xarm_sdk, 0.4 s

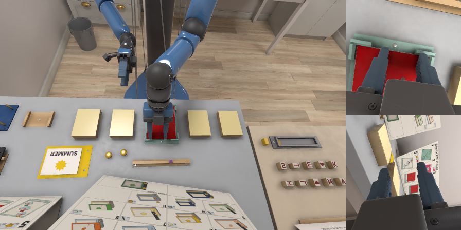R 421 -147 928, 100 0 0, 0 -1 100, 40. L 638 -12 891, 42 0 -91, 0 -100 0, 42. Base. Camera 869 -24 1459, -47 11 -87, 4 99 10
right.set_servo_cartesian([421.4, -147.3, 928.3, 89.9, -0.3, 90.1])
right.set_gripper_position(359)
left.set_servo_cartesian([638.2, -11.6, 891.4, -179.8, -24.6, 0.0])
left.set_gripper_position(381)
base.move(0.0, 0.0, 0.0)

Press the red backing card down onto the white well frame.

right.set_servo_cartesian([420.0, -147.2, 929.2, 90.0, -0.3, 90.1])
left.set_servo_cartesian([607.6, 17.3, 894.2, -179.7, -23.6, 0.0])
base.move(-0.1, -0.1, 0.0)
